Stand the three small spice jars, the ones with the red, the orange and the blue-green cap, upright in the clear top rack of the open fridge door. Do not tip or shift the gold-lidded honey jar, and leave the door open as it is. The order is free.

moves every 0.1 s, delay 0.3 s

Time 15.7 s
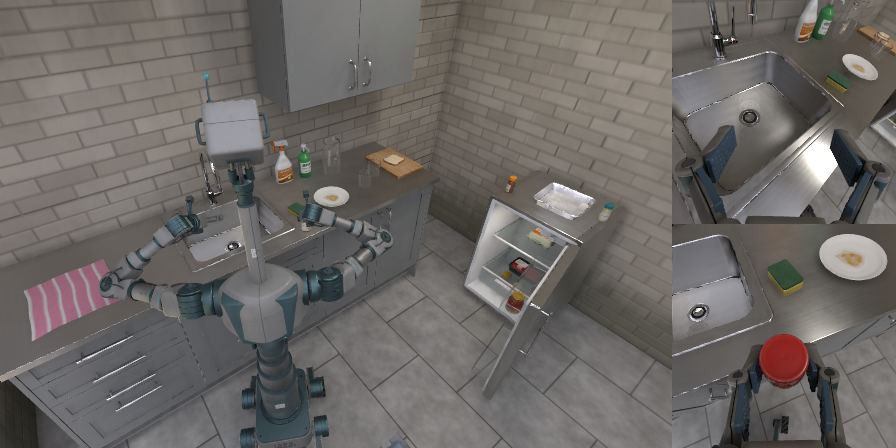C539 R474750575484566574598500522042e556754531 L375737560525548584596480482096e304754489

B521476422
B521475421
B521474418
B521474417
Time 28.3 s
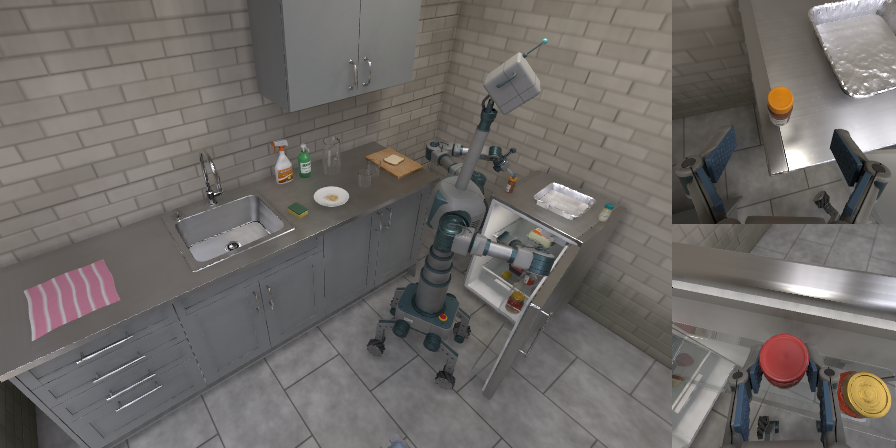C539 R737821552565566463451499413042e695750501 L751772708565572525536500407096e638740716

R499526500e499517507
R498517500
R498511500
hold
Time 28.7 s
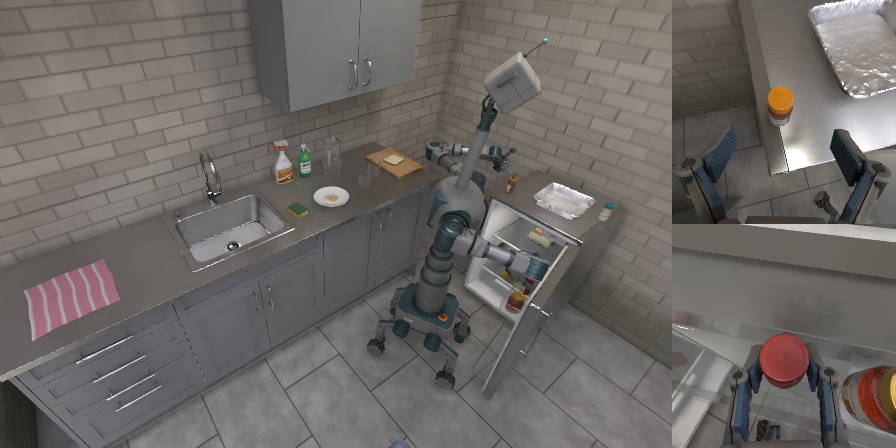C539 R738837553566565463451500413042e695760505 L751772708565572525536500407096e638739716

hold
hold
R499500499500500500520 L499498499
hold
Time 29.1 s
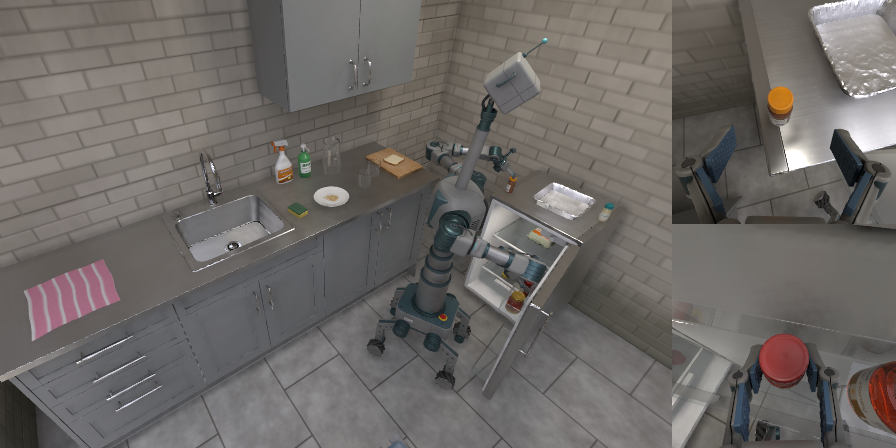C539 R738840553566565463451500413042e695762506 L751772708565572525536500407096e638739716

hold
hold
R499497500
R497487501 L502502501
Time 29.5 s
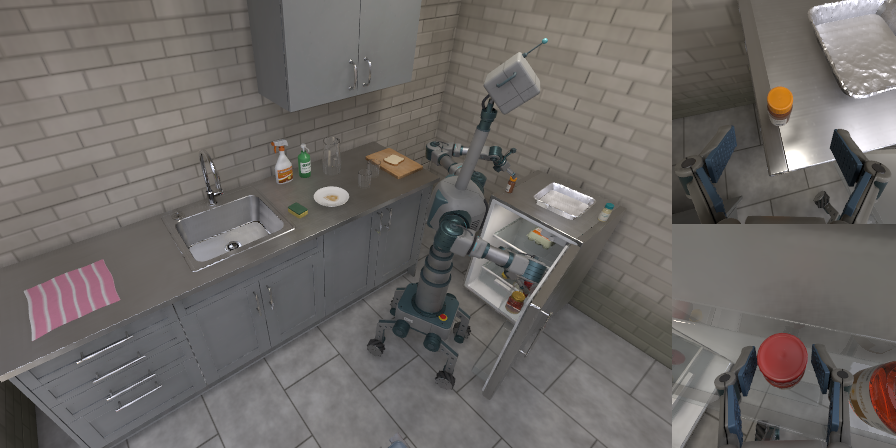C539 R738841553566566463451500413062e695763506 L751772707565572525536500407096e639739716

R493473502 L506507503
R490460502e503476495 L509512505
R487452500e502470492 L512515506
R484449494e498469486 L514517507
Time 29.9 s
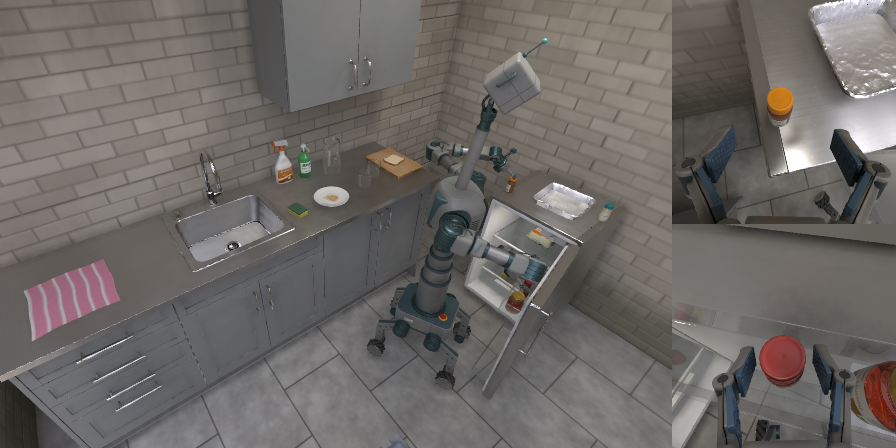C539 R737835553566566463451501413062e695760504 L752774708565572525536500407096e640740717

R483449487e494468482 L515519507
R483452479500500500500 L514518506
R483455471 L512515505
R487459463 L510512504
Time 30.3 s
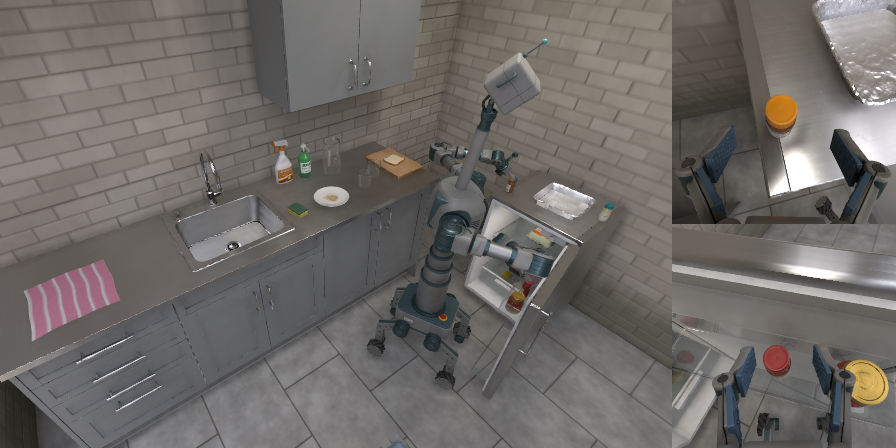C539 R731814551566566464451501413062e694746498 L759782711565572524536500407096e646743719

R491463458499500500500e469468462 L508509504
R495467455499499500500e462468460 L507507503
R497469453 L505507503
R499471452 L503503501
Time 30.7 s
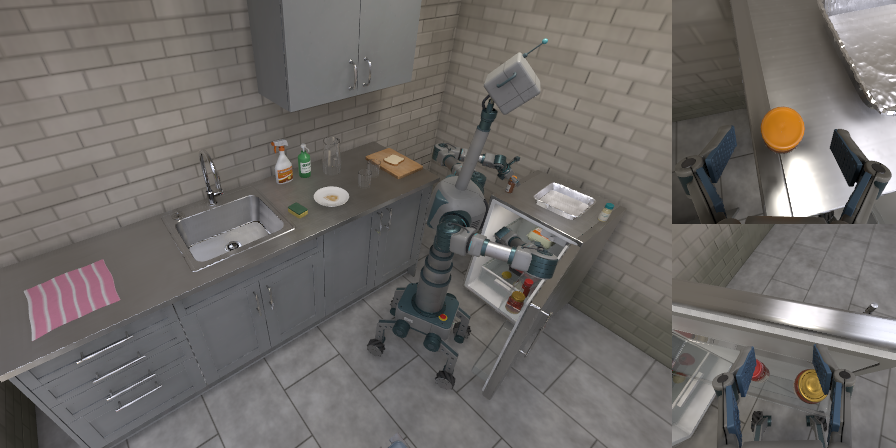C539 R725796536567566464452501412062e682732481 L764789714565572524536500407096e651744720

R500472452500500500500 L500500500
R500476456e452486473
R501479461500499500500
R501483469
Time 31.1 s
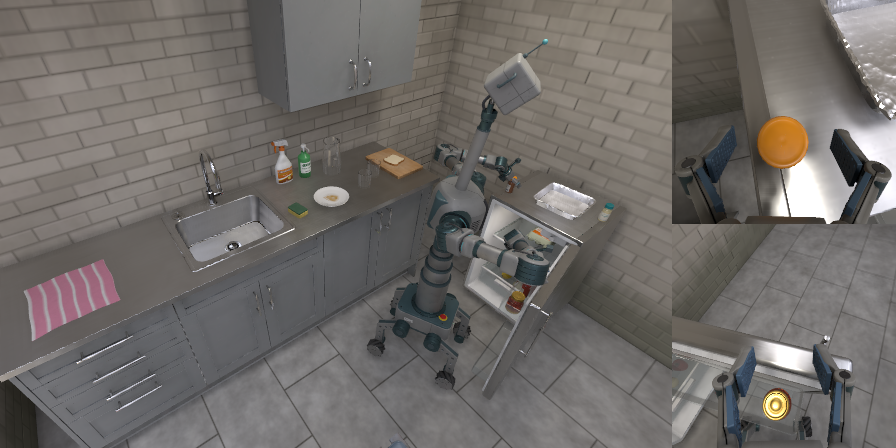C539 R725784515567565465453501412062e660723464 L766791714565572524536500407096e653745721

R501487476
R500492486
hold
L499498500
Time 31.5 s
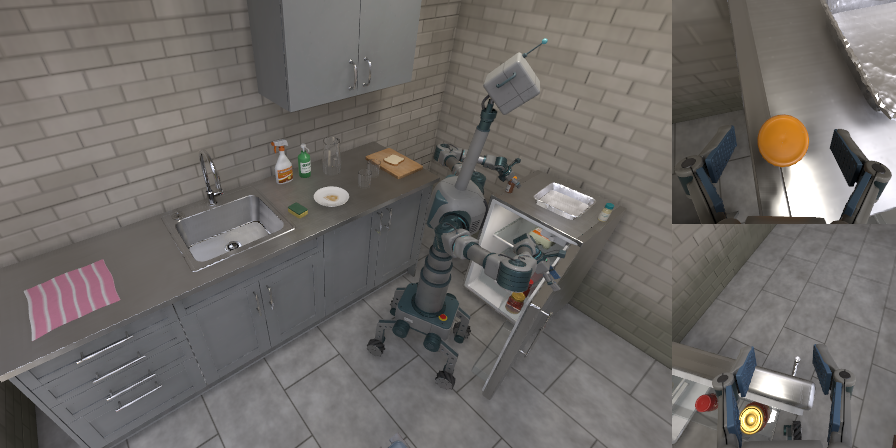C539 R726777501567566466454501411062e644720457 L766791714565572525536500407096e653745721

hold
R499499500
hold
hold
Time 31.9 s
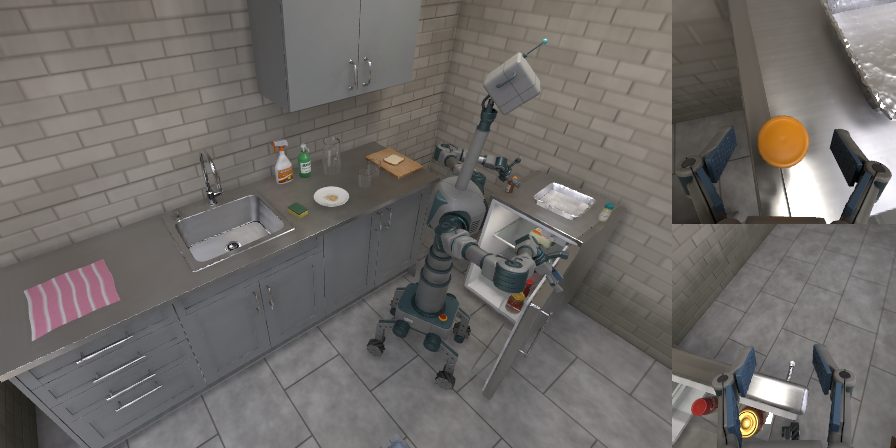C539 R726776500567565466454501411062e643720457 L766791715565572524536500407096e654745721

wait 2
L499498500500500500460
L499498500500500500460
L499498500500500500460
L498498500500500500460
L498498499500500499460
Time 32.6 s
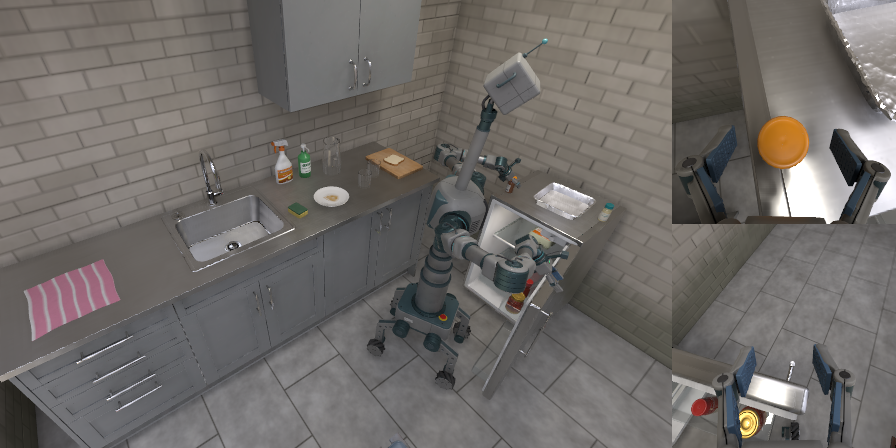C539 R726776500567565466454501411062e643720457 L766791715565572524536500407085e654745721

L499498499501500499460
L499498499500500500490
L499498500500500500490
R499499500 L499493499500500500490
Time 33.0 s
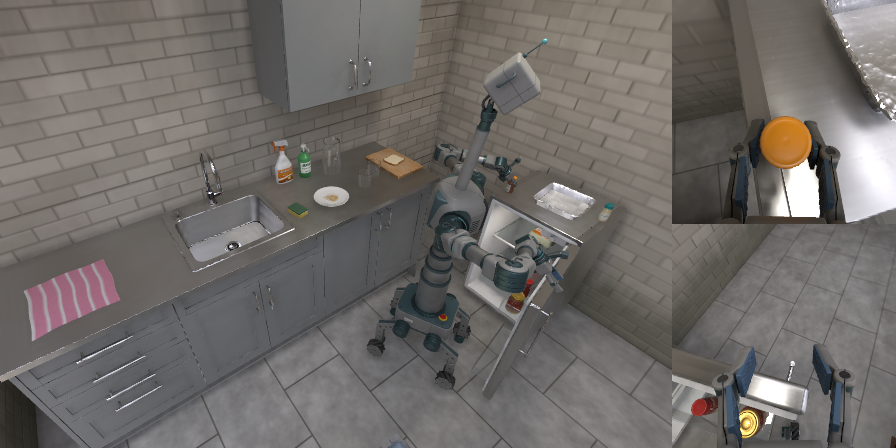C539 R726776500567565466454501411062e643720457 L766791715565572525536500407042e653745721

L499481497500501500500
L502471488500503500500e505495501
L505469473500507500500
L509475459500511499500
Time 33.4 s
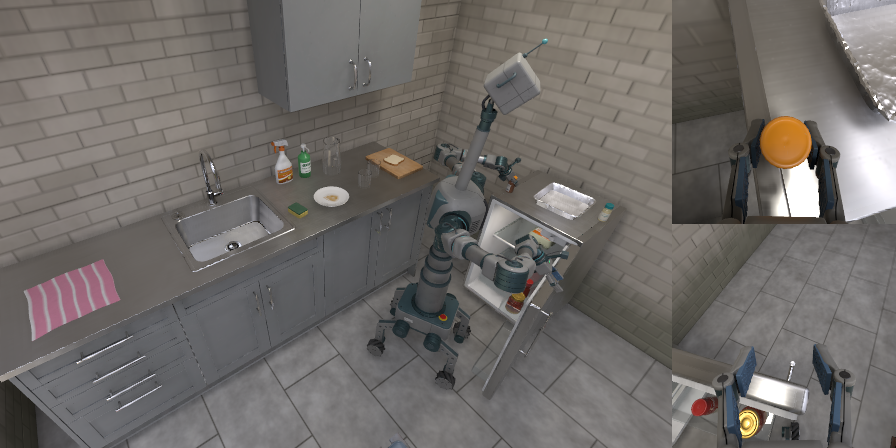C539 R726776500567565466454501411062e644720457 L766788714565572524535500406042e653744721

R499499499 L512486451500513499500
L512494448500514500500
L511497446500514500500
L510499446500514500500e532504503
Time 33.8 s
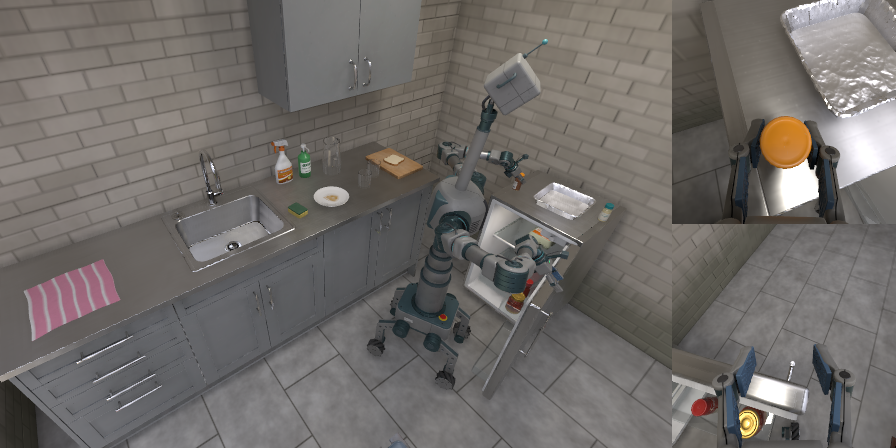C539 R726776500567565466454501411062e643721457 L770779698568572515521500402042e660742722

L508500447500514499500
L507500446500515499500
L505502446500515500500
L504503446500514500500
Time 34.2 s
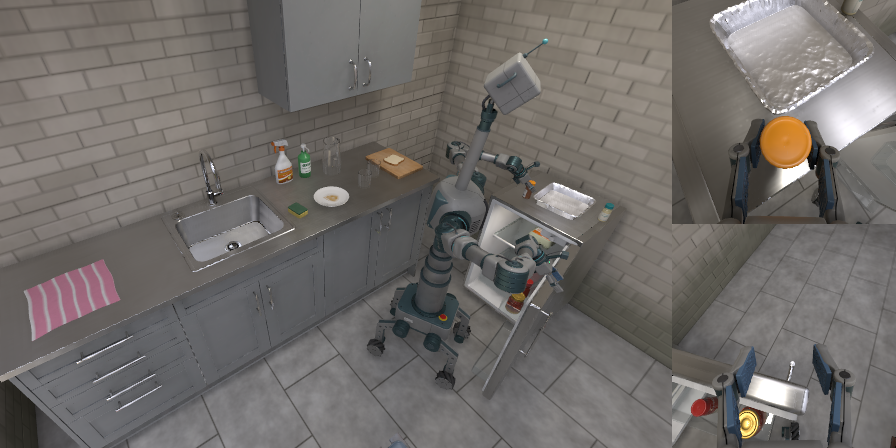C539 R726776500567565466454501411062e644720457 L775779675570572500500500400042e674742723

R498498500500500500500 L502505446500514500500
R498498500 L500506446500514500500
L499506446499514500500
L498507447499515500500
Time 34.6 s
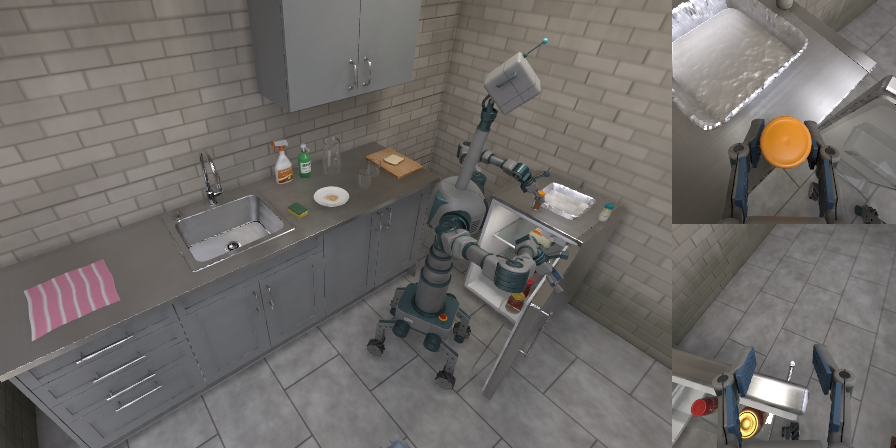C539 R726776500567566466454500411062e644720457 L778781651568572486478501402042e690742721

L496508447500515500500
L493509448500514500500
L490510448500514500500
L487512449500515499500
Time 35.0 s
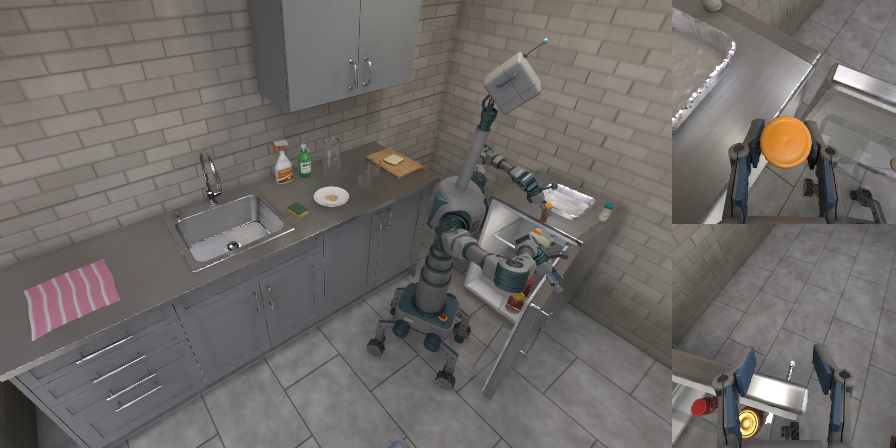C539 R726776500567566466454500411062e644720457 L777786627563572471457500409042e708742715

L484513451500515499500
L480514452499515500500
L476515454500514500500e531506474
L474517456500514500500
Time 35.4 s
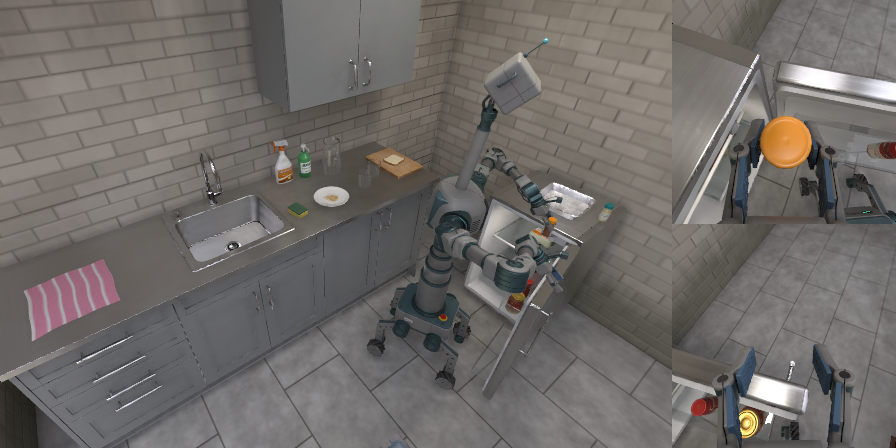C539 R726776500567566466454500411062e644720457 L772792605555572458439501421042e725745705

L473517457500514500500
L472520459500514500500
L475524463500513500500
L481527469500510500500
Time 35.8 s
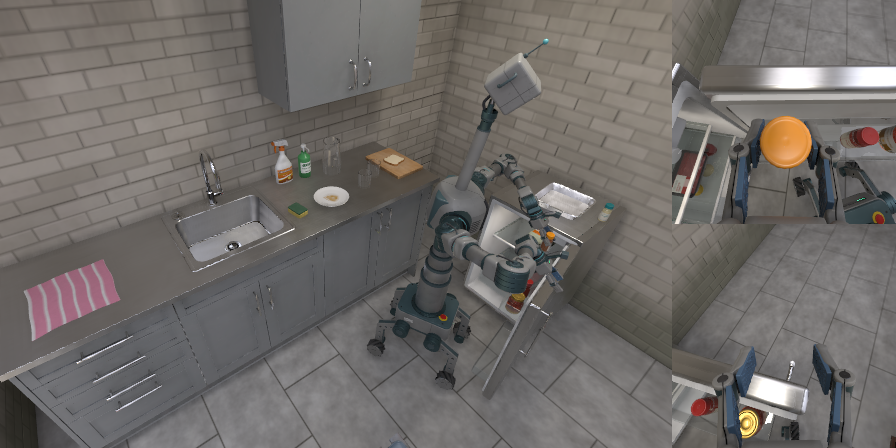C539 R726776500567566466454500411062e644720457 L762800585544572447423500436042e738749692

L489527479500506500500
L495521490500503500500e506510488
L498510498
hold
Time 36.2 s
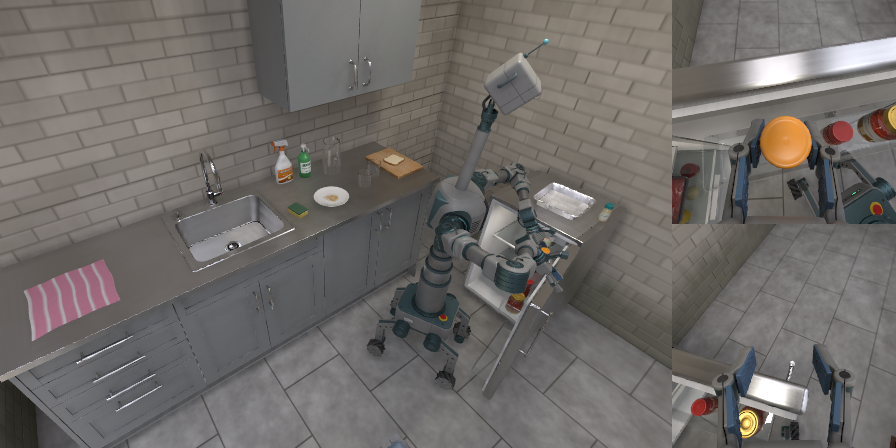C539 R726776500567566466454500411062e644720457 L754812571536572441414500448042e745757681

hold
hold
hold
hold
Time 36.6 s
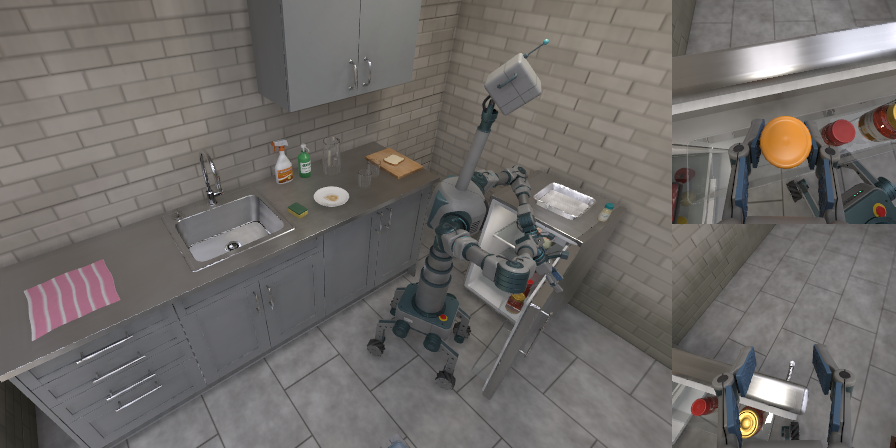C539 R726776500567566466454500411062e644720457 L754815570535572441414500449042e746757680

L500498501
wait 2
L499512498
L498527497
L498539496
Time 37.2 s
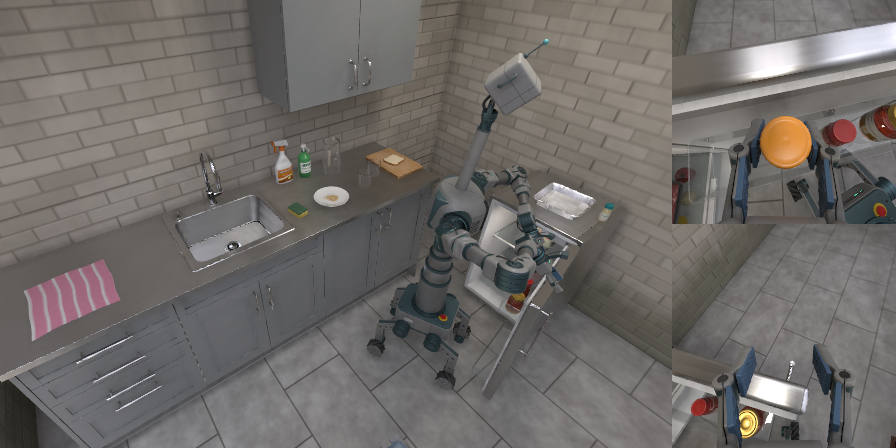C539 R726776500567566466454500411062e644720457 L754815571535572441414500449042e745757680

L498543497
L497537498499500499500e490534497
L498529500e480542504
L499520501e479538506
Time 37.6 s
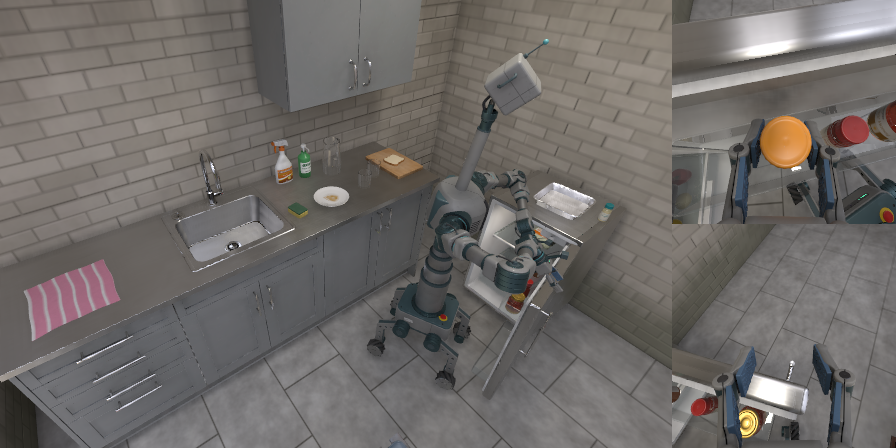C539 R726776500567566466454500411062e644720457 L754828569535572441414500449042e745767676

L499513502500500500500e483527504
L499506501e491514502
hold
hold
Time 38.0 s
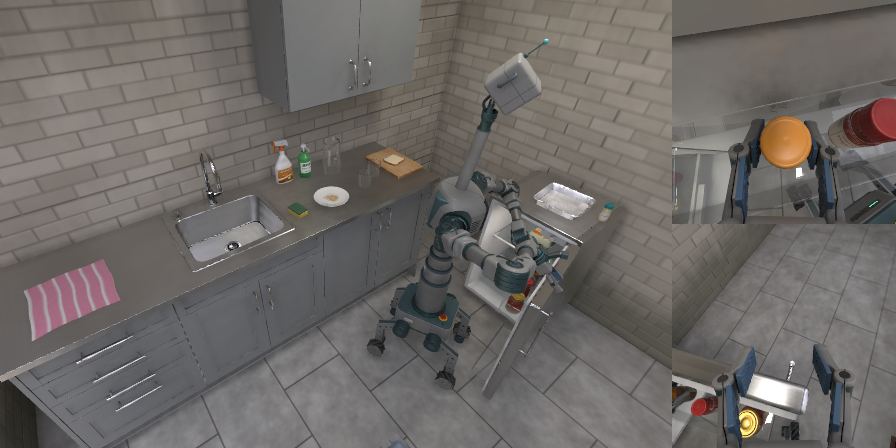C539 R726776500567566466454501411062e644720457 L753840568535572440414500449042e737782678

hold
L499501501500499500520
hold
hold
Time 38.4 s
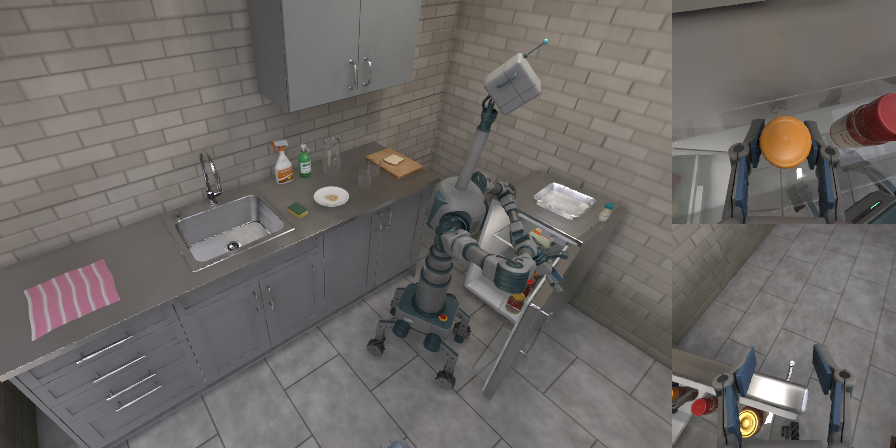C539 R726776500567566466454501411062e644720457 L753841569535572440414500449042e737782679

hold
hold
hold
L498491501
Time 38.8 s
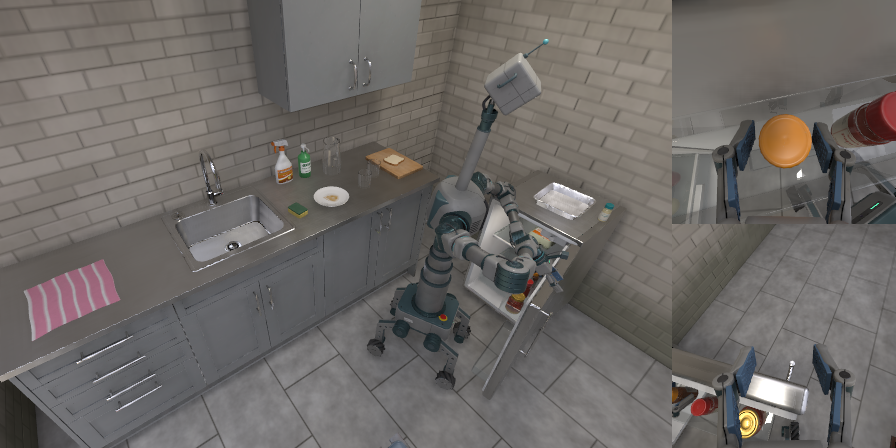C539 R726776500567566466454500411062e644720457 L753842569536572440414500448062e736783679

L497479504
L497466508
L498457512500499500500
L505453517500497500500
L514456521500495499500
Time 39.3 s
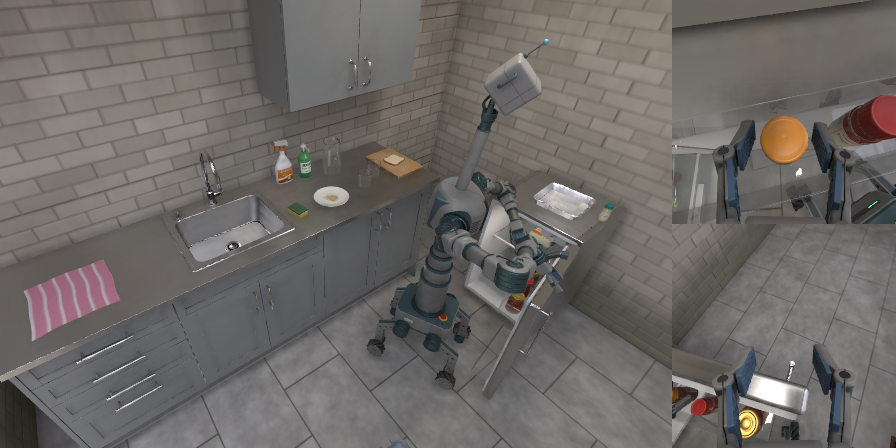C539 R726776500567566466454501411062e644720457 L753836570536572440414500448062e737779681

L523461525499493499500e496468521
L530467529499492499500
L533471530499491499500
R499499500 L534473530499490500500
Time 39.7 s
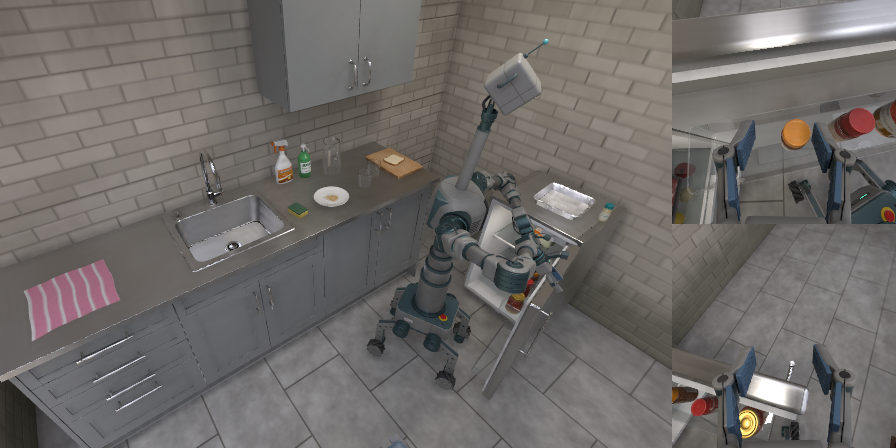C539 R726776500567566466454501411062e644720457 L757817578540571442417501444062e736766690

L535473530499489499500
L535473531500489499500
L534474531500490499500
L535475531499490499500
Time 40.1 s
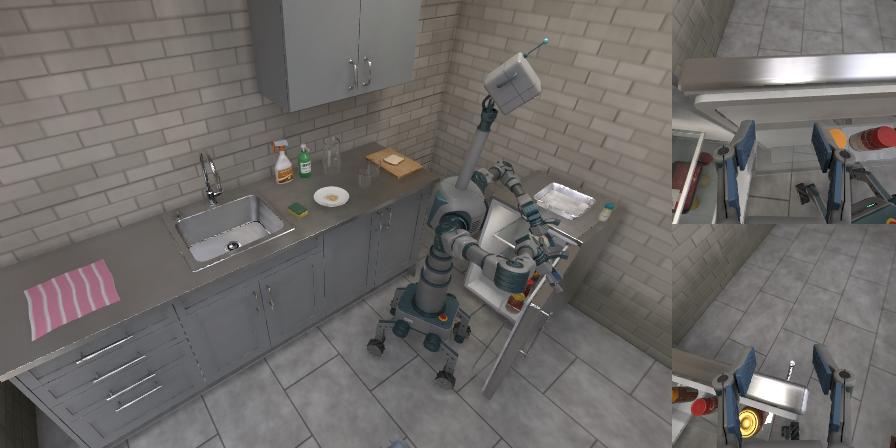C539 R726776500567566466454500411062e644720457 L772805591548570447426500432062e731755699

L535476530499490499500
L536476531500490499500
L537477531500490499500
L536479531499490498500
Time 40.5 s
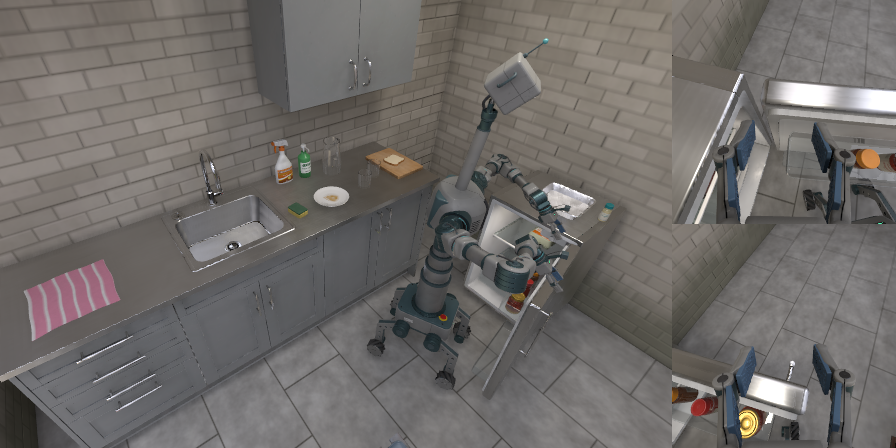C539 R726776500567566466454500411062e644720457 L788795605557569455438500422062e726749704

L536481531500489498500
L537482531500489499500
L539484531499490499500
L540486530499490498500
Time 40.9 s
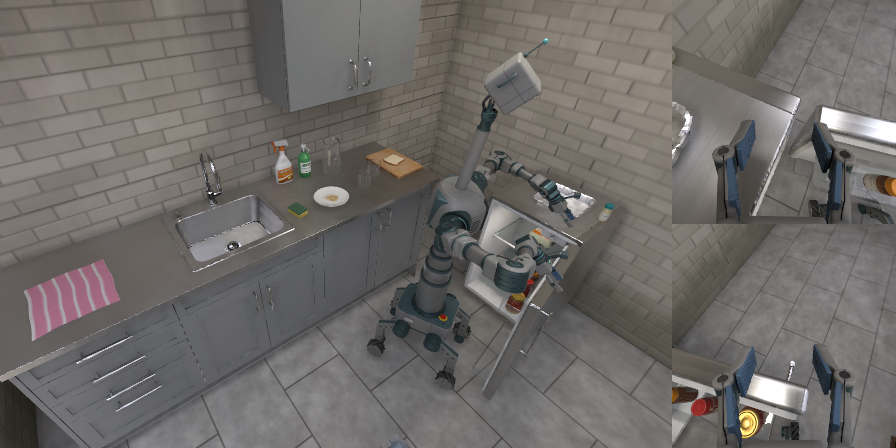C539 R726776500567566466454500411062e644720457 L805786619564568464450500413062e725747705

L540487529500489498500
L540487528500489499500e516504486
L541487526500490499500
L542489525500490498500
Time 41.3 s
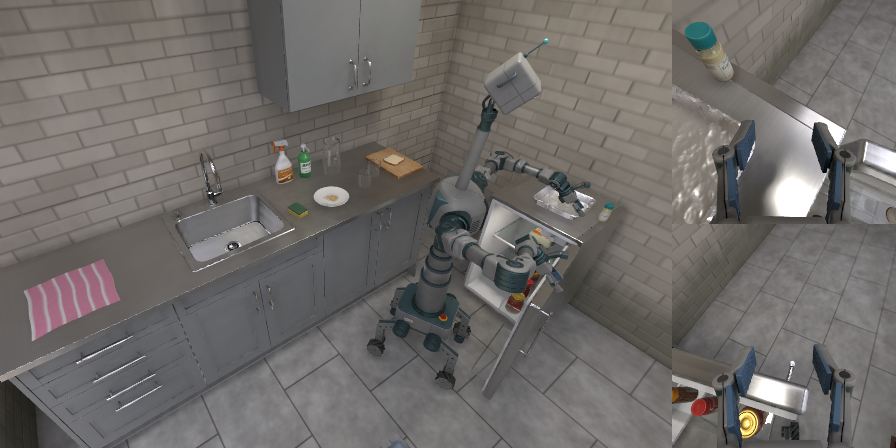C539 R726776500567566466454500411062e644720457 L823780633569567473464500407062e728748702

L537492521500491498500
L528493515500493499500
L517494509500495499500
L507496503
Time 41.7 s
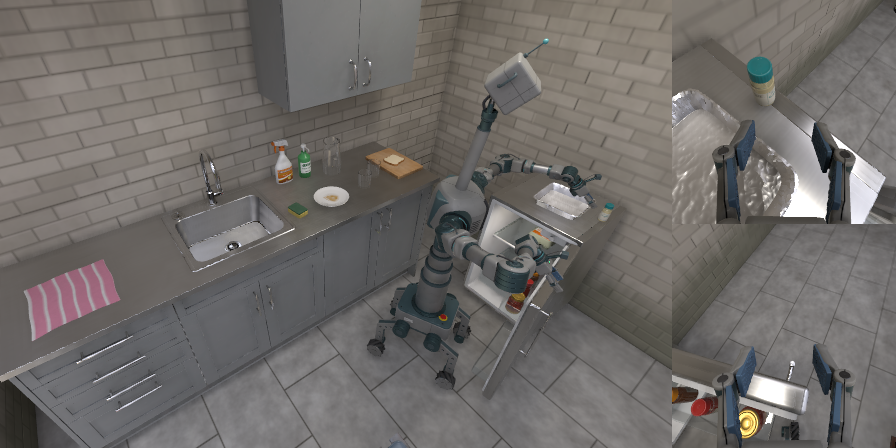C539 R726776500567566466454500411062e643720457 L842776644573566483478499402062e735750695

L500497500
hold
hold
hold
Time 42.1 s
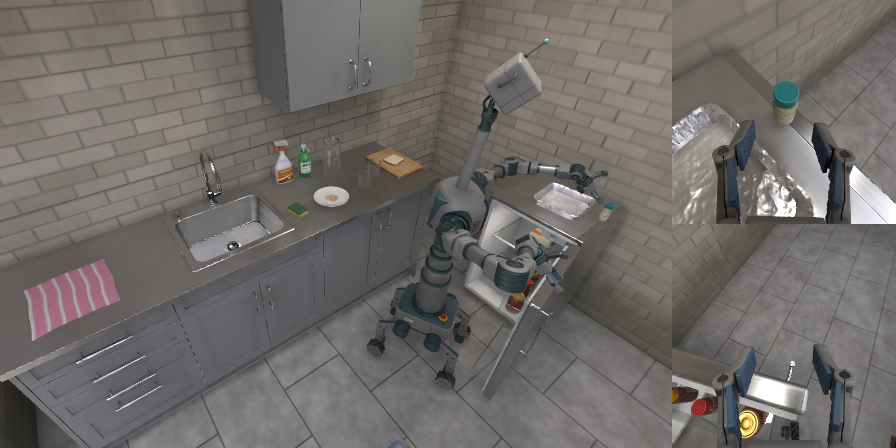C539 R726776500567566466454500411062e643720457 L849775648574566487484499401062e738751692

hold
L498497499
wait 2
L498498499
hold
